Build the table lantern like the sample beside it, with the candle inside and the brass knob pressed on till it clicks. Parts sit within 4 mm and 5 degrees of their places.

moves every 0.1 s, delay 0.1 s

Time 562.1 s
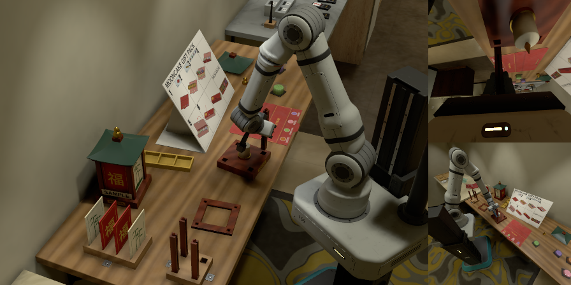C539 R542780616535571562413500549015e553655561

hold
R500505499
R500508498
R499508499501501500500
R500507500
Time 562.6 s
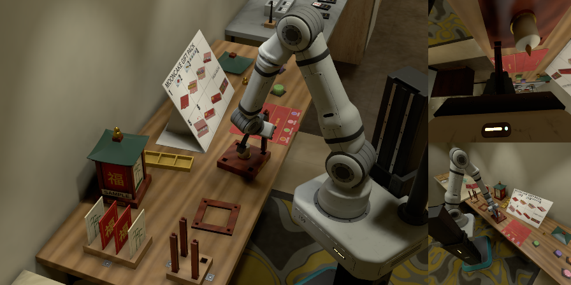C539 R542782616535571562413500549015e551657561

R501506501500500500500
R502505502
R502504503
R501504502
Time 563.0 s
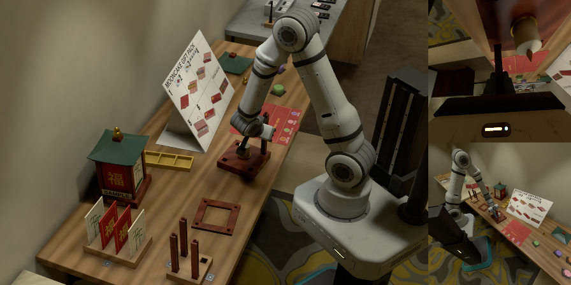C539 R542784616535570562413500550015e550657563

R500505501
R500506500
R500508499
R500511499
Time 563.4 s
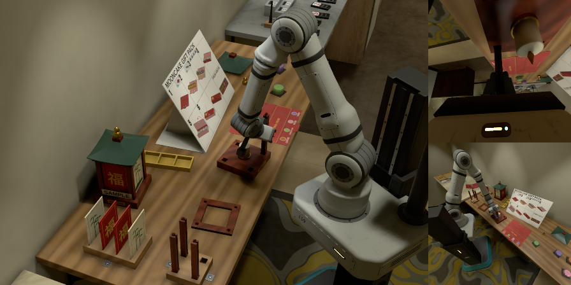C539 R542785616535570562413500550015e549659564

R500513500
R500511500
hold
R500503500
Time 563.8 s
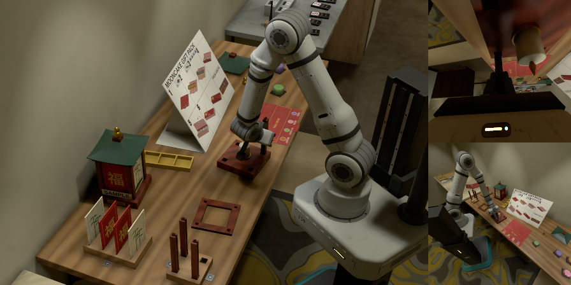C539 R542789616535570562413500550015e545661566

hold
hold
R500501500500500500515
hold
hold
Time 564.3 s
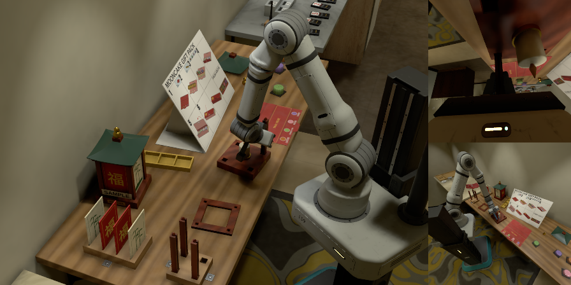C539 R542790616535570562413500550019e545661566

hold
hold
hold
hold
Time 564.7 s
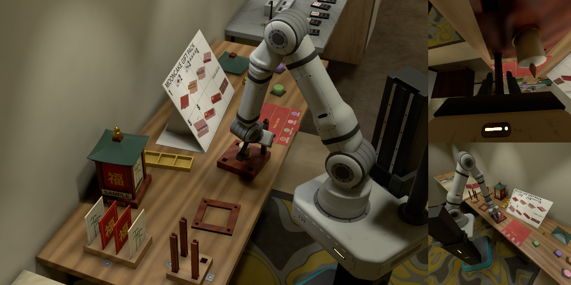C539 R542790616535570562413500550030e545661566

hold
R496492492500500500504
R490483484
R484476473500498500500
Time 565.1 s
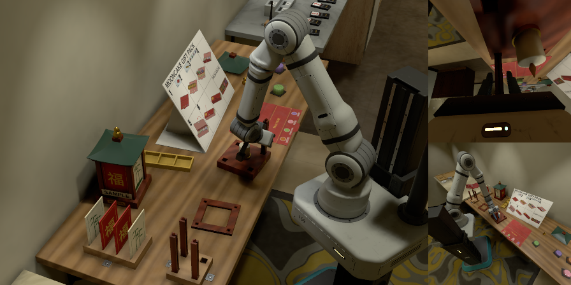C539 R541787614535570562413500550034e547659562

R479474466500495500500
R474480461500489500500
R471489459500484500500
R470496458500481499500
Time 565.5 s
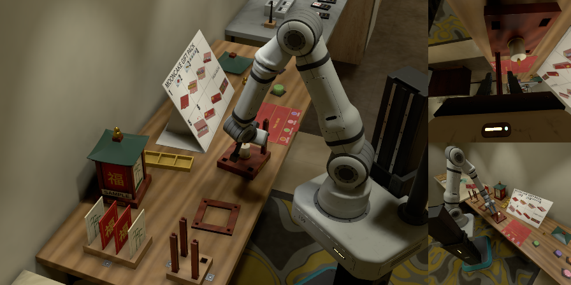C539 R532777599528570566408499539034e552653547

R469499457500480499500
R469500457499480500500
R469500457499481500500
R470501456500481500500
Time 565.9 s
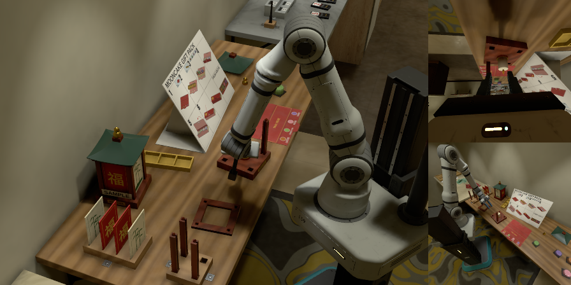C539 R521776582511570570401500515034e552652538

R471501454500480500500
R473501453499480500500
R476501453499480500500
R478502451499480500500
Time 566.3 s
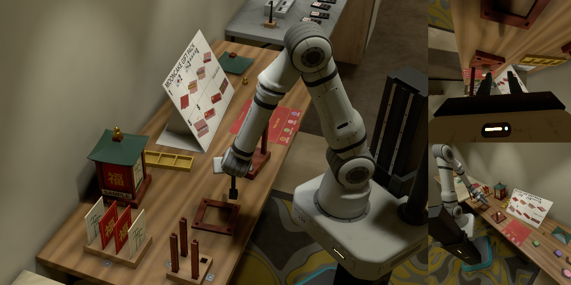C539 R509776563491570571401500487034e553652528

R480502449500480500500
R483501448500480500500
R486501448499480500500
R489501447499480500500
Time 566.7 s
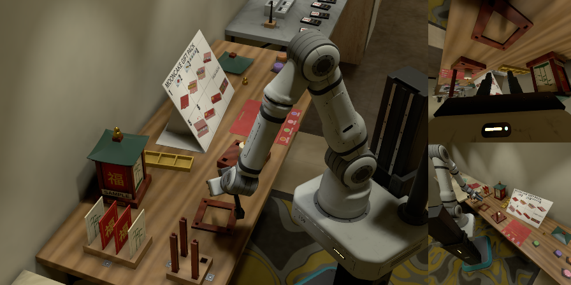C539 R501776538469570564411501455034e556652517

R491501447500480500500
R494501446500480500500
R497501446499480500500
R499500446499480500500
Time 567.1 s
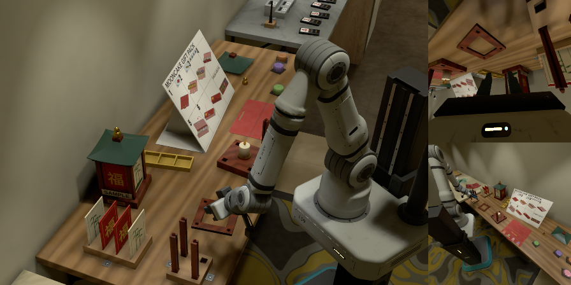C539 R498775518453570554425501434034e559653510

R499501446499480500500
R498502445500480500500
R497504446500481500500
R494508451499484500500
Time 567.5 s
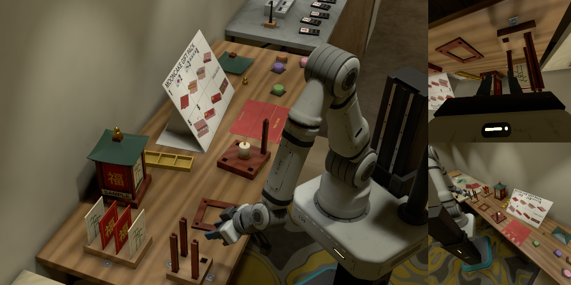C539 R498775491438570536450501413034e563654501

R491511460499488500500
R488514478500493500500
R488515494
R492510502
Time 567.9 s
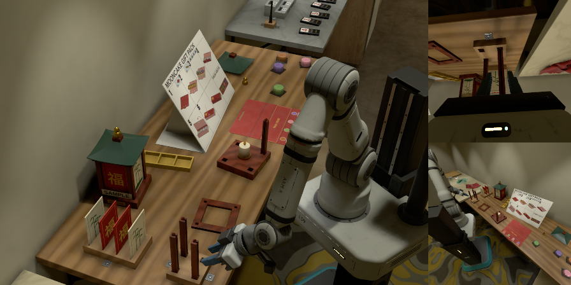C539 R495780478434570526464501407034e559658495

R497504502
R500501501499500500500
hold
hold
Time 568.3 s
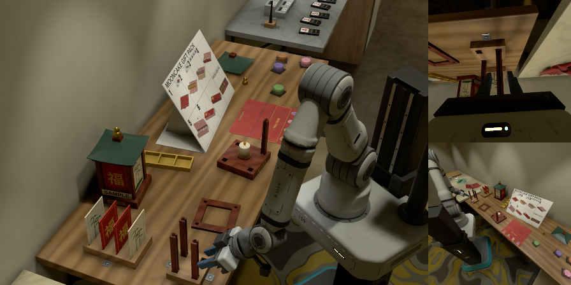C539 R493781478434570526464500407034e559658495

hold
hold
R495508502
R490515505499499500500
R486519506
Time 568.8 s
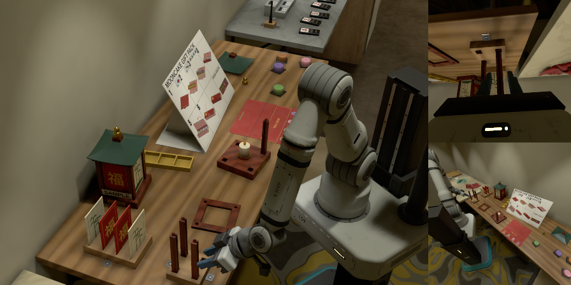C539 R492783479434571525464500407034e556660494

R486518506
R487516505500500501500
R489513505
R494508503
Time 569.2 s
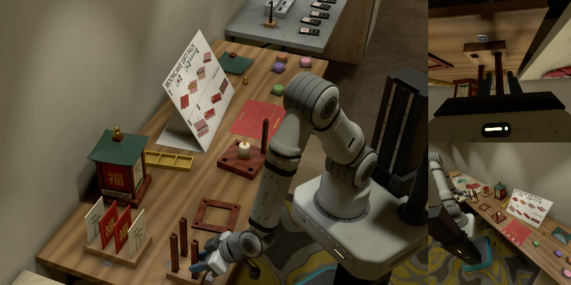C539 R486790481433570525464499407034e549665491

hold
hold
R500501500500500500466
hold
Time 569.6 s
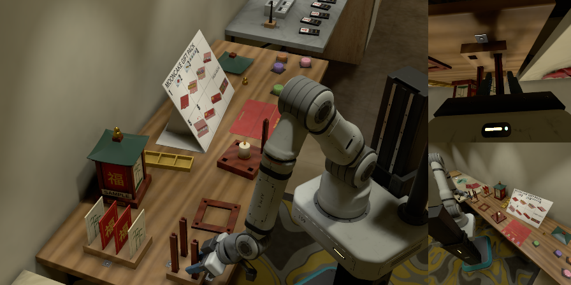C539 R485791481433570525465499407034e548665491

hold
hold
hold
hold
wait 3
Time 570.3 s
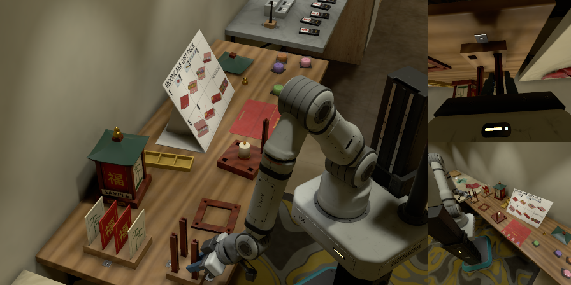C539 R485791481433570525465499407016e548665491

hold
hold
hold
R500491500
R500479501
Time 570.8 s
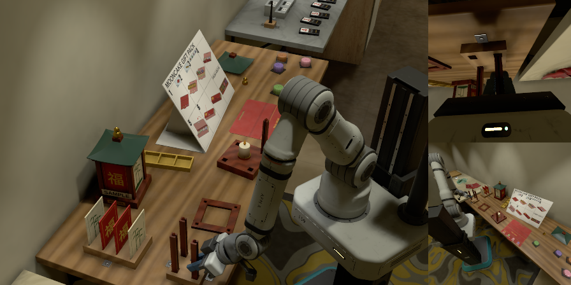C539 R485790481433570525464499407015e549664492

R502468507500503500500
R504462514500507500500
R506460526500512500500
R509463539500516500500
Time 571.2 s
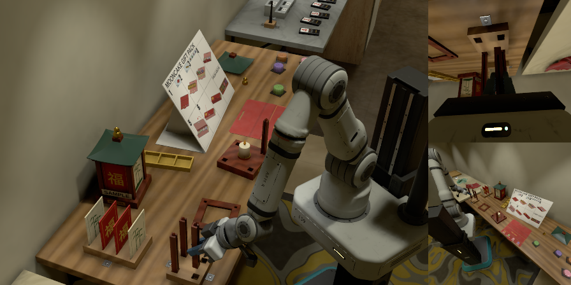C539 R486776485435570529458499409015e556657499

R511469547500517500500
R512474551501518500500
R513479554501518500500
R514483555501518500500
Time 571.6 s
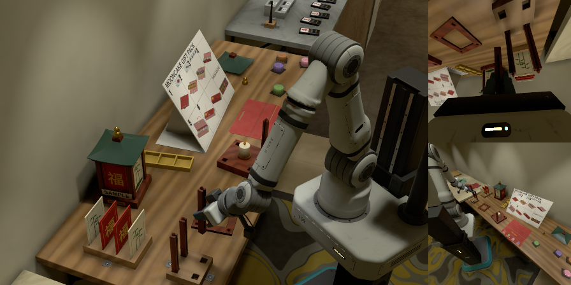C539 R491762509446571546435499424015e568648516

R514485556501518500500
R514487556501518500500
R514490556500518500500
R515491557501518500500
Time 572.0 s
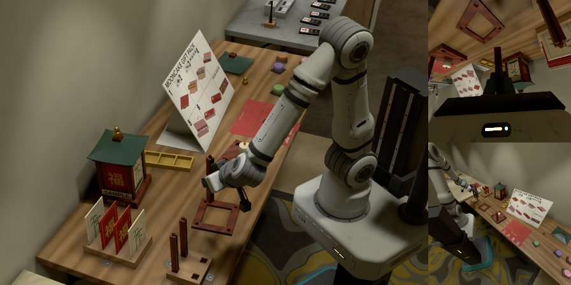C539 R496756532460571558417499444015e574646525

R515493557501518500500
R515495557501518499500
R514497557501518499500
R514498557501519500500
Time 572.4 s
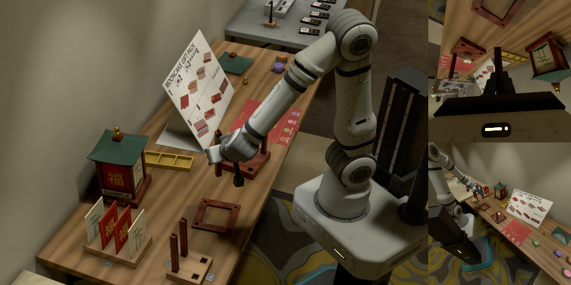C539 R501753554475571566407500464015e577645530

R515501556501518500500
R515503556501518500500
R515505556501518500500
R515506556501518500500
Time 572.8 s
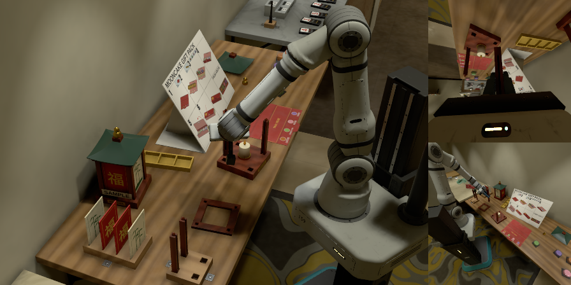C539 R508753581495571570400500494015e573645536

R515508556500517500500
R514510555500517500500
R514514554501518500500
R514517553501518500500
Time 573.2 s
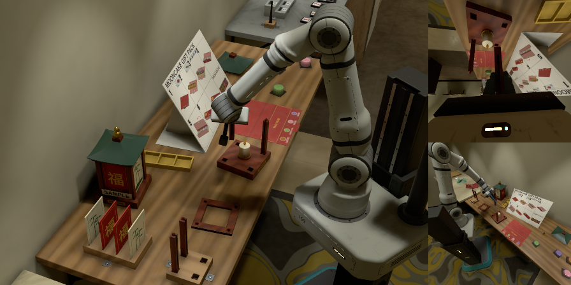C539 R513756601511571569401500516015e568647542

R514522551501518499500
R513528548501517499500
R511537539501515500500
R508542529501512500500
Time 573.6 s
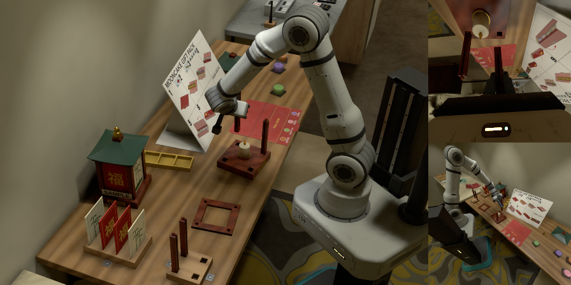C539 R519768624531571563410500544015e552656559

R505537516501507500500
R501528506500503500500
R500515501
hold
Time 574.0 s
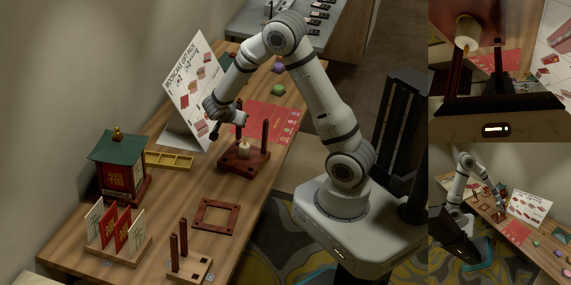C539 R520780628536571561413501550015e543663566

hold
hold
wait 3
R500504500500500501500
R500508499
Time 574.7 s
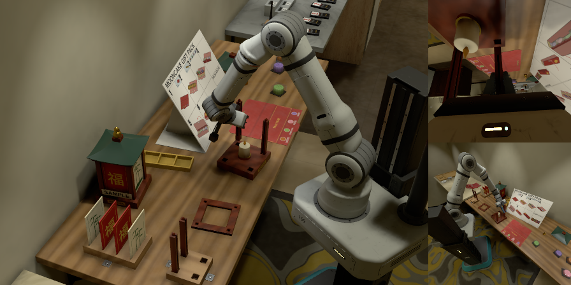C539 R520780628535571561413500550015e543663566

R500509499500500501500
R500509499
R500508500
R500507500
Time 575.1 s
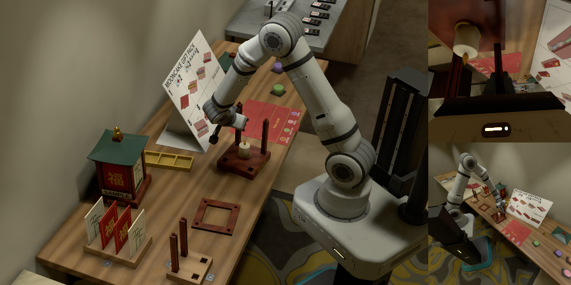C539 R520783628534571561413499550015e542664567

R501505501
R502504502
R502504503
R501505502
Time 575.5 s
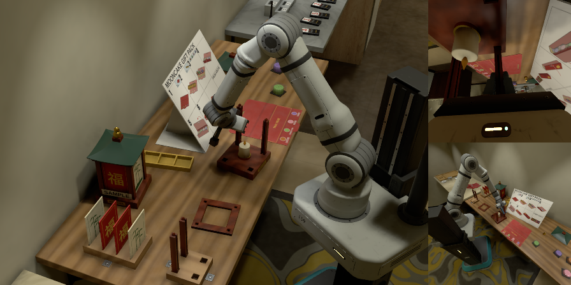C539 R521785629534571561413499550015e541665568

R500505501
R500506500
R500509500
R500512499500500500500
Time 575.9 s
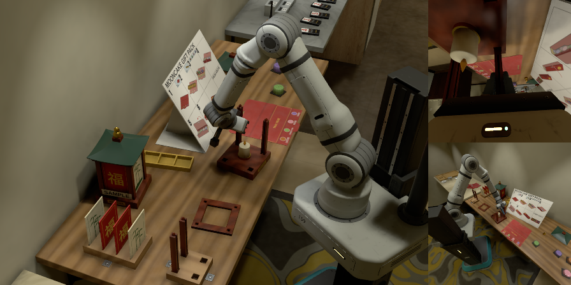C539 R521787629534571561413499550015e540666569

R500511499
R500510499
hold
R500503500
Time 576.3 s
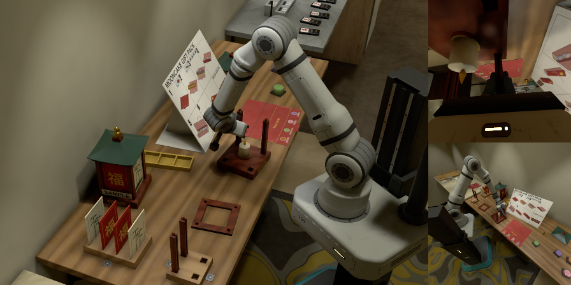C539 R521791629534571562413499550015e537668570

hold
hold
R500502500499500500515
hold
hold
